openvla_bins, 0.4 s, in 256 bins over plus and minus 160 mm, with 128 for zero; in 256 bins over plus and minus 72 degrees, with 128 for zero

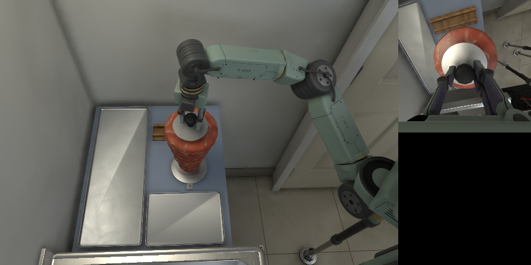R -25 -40 936, -4 54 84, 98 19 -8, 37. Base. Camera 1089, 4 -54 -84

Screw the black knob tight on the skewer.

128 128 128 128 132 134 71 128 128 128
